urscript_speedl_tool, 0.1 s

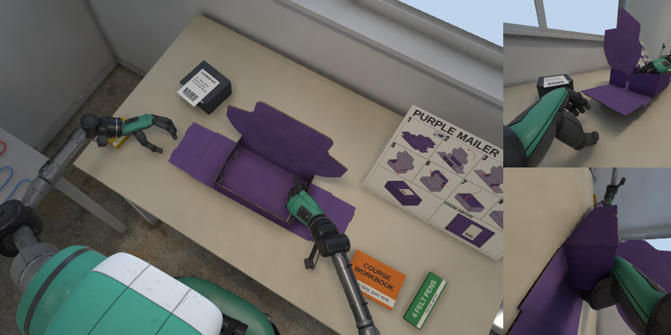R 135 1178 359, 20 71 68, -88 -17 44, 0, tips 13 35 124, 22 46 124, 5 49 123, -13 50 122, -28 87 110. L -272 1163 525, 63 71 -32, -71 36 -61, 47, tips 15 -16 124, 22 -77 126, 4 -78 125, -12 -78 122, -28 -80 109. Base. Camera 1197, -1 93 36, 100 1 0

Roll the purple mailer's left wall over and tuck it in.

speedl(in_tool([0.000, 0.000, 0.000, 0.00, 0.00, 0.00]), a=5) # right
rq_move(255) # right
set_thumb([0.000, 0.000, 0.000]) # right
set_index([0.000, 0.000, 0.000]) # right
set_middle([0.000, 0.000, 0.000]) # right
set_ring([0.000, 0.000, 0.000]) # right
set_little([0.000, 0.000, 0.000]) # right
speedl(in_tool([0.000, 0.000, 0.000, 0.00, 0.00, 0.00]), a=5) # left
rq_move(131) # left
set_thumb([0.000, 0.000, 0.000]) # left
set_index([0.000, 0.000, 0.000]) # left
set_middle([0.000, 0.000, 0.000]) # left
set_ring([0.000, 0.000, 0.000]) # left
set_little([0.000, 0.000, 0.000]) # left
set_base([0.000, 0.000, 0.00])
